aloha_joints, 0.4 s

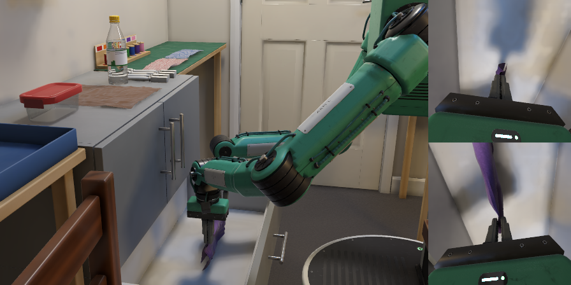R joints 19 -1 -26 73 7 -91 114, 560 -82 415, 0 -1 -100, 100 1 0, 8. L joints 44 24 -77 76 51 -74 -37, 556 122 416, -1 0 -100, 100 0 -1, 2. Torso joints 448. Base. Camera 258 1330 1127, 21 -92 -32, -97 -23 0
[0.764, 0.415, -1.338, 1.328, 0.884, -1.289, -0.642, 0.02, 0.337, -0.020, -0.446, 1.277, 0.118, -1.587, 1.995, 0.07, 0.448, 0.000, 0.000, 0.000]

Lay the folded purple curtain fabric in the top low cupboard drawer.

[0.723, 0.414, -1.351, 1.321, 0.852, -1.251, -0.627, 0.00, 0.294, -0.017, -0.453, 1.270, 0.106, -1.539, 2.000, 0.04, 0.448, 0.000, 0.000, 0.000]
